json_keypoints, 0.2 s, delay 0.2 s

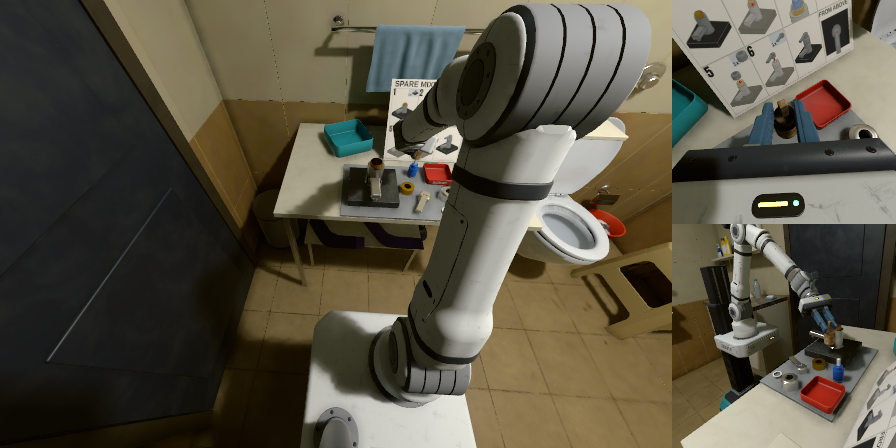R 672 -80 184, 72 -40 -56, -49 -87 -1, 24. Base. Camera -3 155 622, 59 4 -80, 7 -100 0
{"arm": {"points": [585.7, -31.9, 252.2, 682.9, -61.2, 184.6, 661.4, -99.2, 184.3]}, "base": [0.0, 0.0, 0.000]}

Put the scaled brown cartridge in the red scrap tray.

{"arm": {"points": [618.4, -115.6, 213.9, 707.7, -160.0, 146.5, 696.6, -177.2, 146.2]}}
